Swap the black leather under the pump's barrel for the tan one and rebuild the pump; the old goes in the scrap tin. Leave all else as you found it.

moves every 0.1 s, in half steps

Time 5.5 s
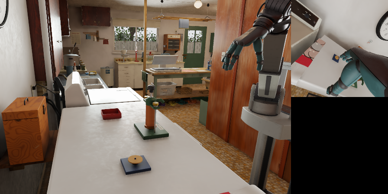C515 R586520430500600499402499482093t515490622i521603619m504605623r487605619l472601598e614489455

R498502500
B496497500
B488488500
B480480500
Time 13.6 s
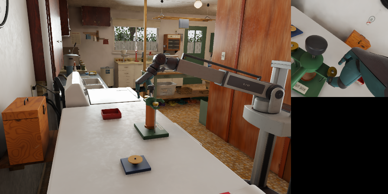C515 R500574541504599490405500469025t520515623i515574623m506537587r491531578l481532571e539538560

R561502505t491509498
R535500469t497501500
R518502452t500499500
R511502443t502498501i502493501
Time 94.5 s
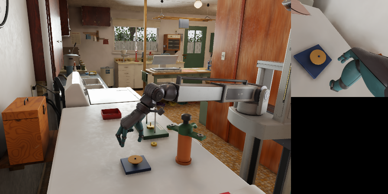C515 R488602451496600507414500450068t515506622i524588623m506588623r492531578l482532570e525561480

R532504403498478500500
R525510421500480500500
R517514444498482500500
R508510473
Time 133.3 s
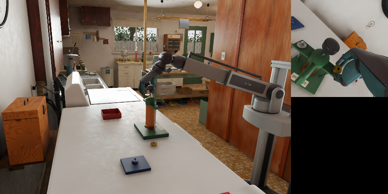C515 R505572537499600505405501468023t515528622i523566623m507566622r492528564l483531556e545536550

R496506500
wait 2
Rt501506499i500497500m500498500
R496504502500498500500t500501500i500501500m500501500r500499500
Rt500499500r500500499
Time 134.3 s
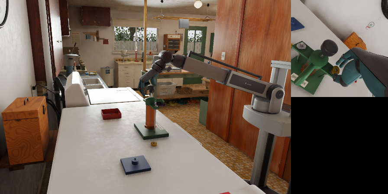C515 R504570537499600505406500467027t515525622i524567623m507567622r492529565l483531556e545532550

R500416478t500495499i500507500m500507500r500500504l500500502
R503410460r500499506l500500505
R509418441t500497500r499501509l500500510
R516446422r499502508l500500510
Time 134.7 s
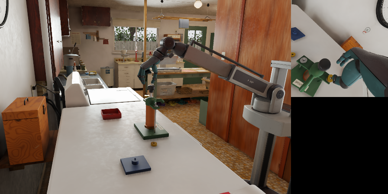C515 R506550528498600505406500467038t515521622i524574623m507574622r492528570l483531561e545516543

R518476408502500502500i500501500l499501508
R520514404r500501503l500501505
R520544410r500501502
R519568418l500501502
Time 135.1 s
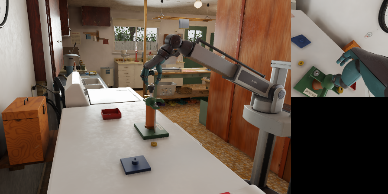C515 R511551509498600507406500467039t515520622i524574623m507574622r492531577l482532569e549516525

R514580427
R510588433
R507590439
R503594444
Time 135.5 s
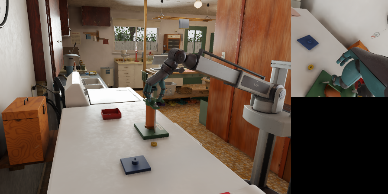C515 R513566496498600507406500467039t515521622i524574623m507574622r492531578l482532570e553532512

R501598446500502500500
R498600450
R496600454
R493602460
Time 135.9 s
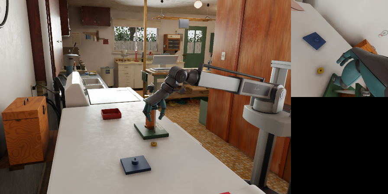C515 R514589483498600507405500468039t515521622i524574623m507574622r492531578l482532570e553550503

R493600470
R494584482
R497562492
R498536498
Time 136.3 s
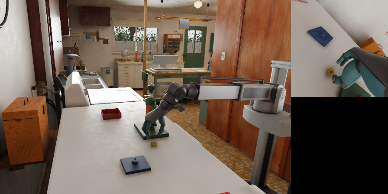C515 R513607478498600507405500468039t515521622i524574623m507574622r492531578l482532570e553565499

R498514500
hold
hold
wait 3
R498520502502500500500
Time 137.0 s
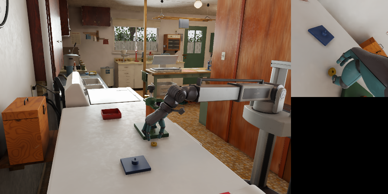C515 R513608478498600507405500468039t515521622i524574623m507574622r492531578l482532570e553567499

R500538502t500502500i500499500
R500542502t500505500i500496500m500496500
R498534502t500508500i500492500m500492500
R498522502t500510500i500490500m500490500
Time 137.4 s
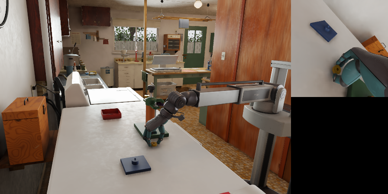C515 R513616478498600508405500468028t515526622i524569623m507569622r492531578l482532570e554573499

Rt500502500i500501500m499500500
Rt501505498i500501499m499501499r500499497l501499498
Rt501509497i499498499m499499499r500499496l501499496
Rt501509497m500497499r500499496l502499496
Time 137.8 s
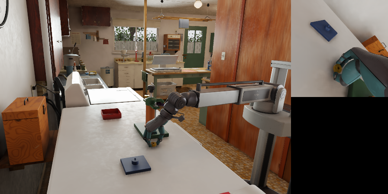C515 R513616478498600508405500468024t515530621i524570623m506568622r492531576l482531567e554574499

Rt501508498i499494500m500495499r500499496l502500496
R498500500t501508498r500499496l502500496
R496484500i500493499m500495499r500499496l501499496
R496464502502498500500t501510498m500495499r500499496l500499496
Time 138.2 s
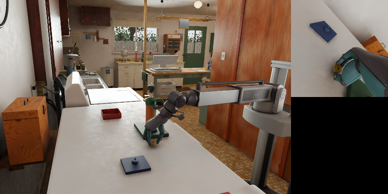C515 R513614478498600508405500468023t515529621i524568623m506567622r492529572l484531562e553572499

R497440508502494500500m500495499r500499496l500499496
R497420516500490500500t501511497i499494499r500499496
R496406522498484500500r500499496l501500498
R496402526500482500500r500500496l500501498
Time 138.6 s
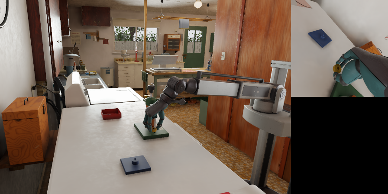C515 R513596482496600508409500459023t515530622i524568623m506567623r492528567l484530558e552558502

R497400532500482500500
R499402534500482498500
R501404540500484498500m500495498r500500497
R504410548500488500500
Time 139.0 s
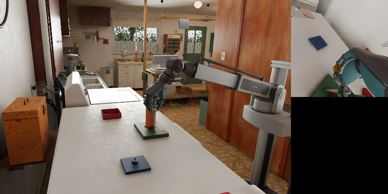C515 R513574490496600507414500449023t515530622i524568623m506567622r492528565l483531557e551539511

R507428562500490500500
R510450571500492498500
R510482565
R506510548500498500500
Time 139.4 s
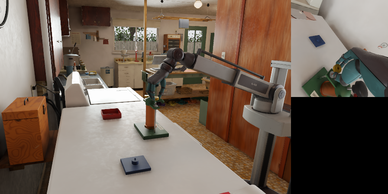C515 R516566502496600507417500445023t515530622i524568623m506567622r492528564l483531556e552530524

R500516526
hold
R498504500
hold
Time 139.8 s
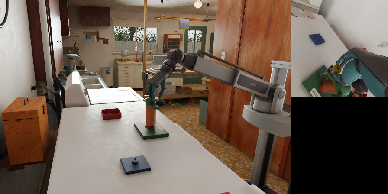C515 R516568505495600507417500444023t515530622i524568623m506567622r492528564l483531556e553531527

hold
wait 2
R494512502
R492522503
R494526502
